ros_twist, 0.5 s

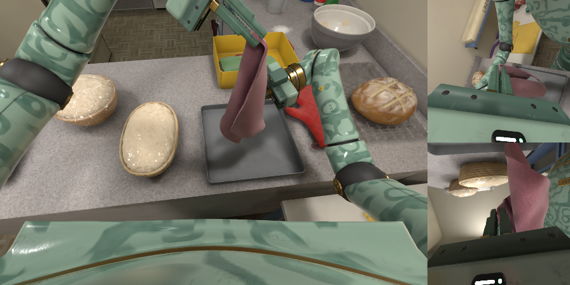R 435 -75 191, -29 91 -29, -94 -33 -9, 6. L 374 -60 397, -42 -76 -49, -21 61 -77, 3. Base. Head 0 60. Camera 105 0 548, 50 0 -87, 0 -100 0

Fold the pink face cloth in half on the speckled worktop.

right_twist: {linear: {x: 0.000, y: 0.000, z: 0.000}, angular: {x: 0.00, y: 0.00, z: 0.00}}
right_gripper: {position: 0.008}
left_twist: {linear: {x: 0.000, y: 0.000, z: 0.000}, angular: {x: 0.00, y: 0.00, z: 0.00}}
left_gripper: {position: 0.001}
cmd_vel: {linear: {x: 0.000, y: 0.000}, angular: {z: 0.000}}
head: {pan: 0.00, tilt: 0.00}
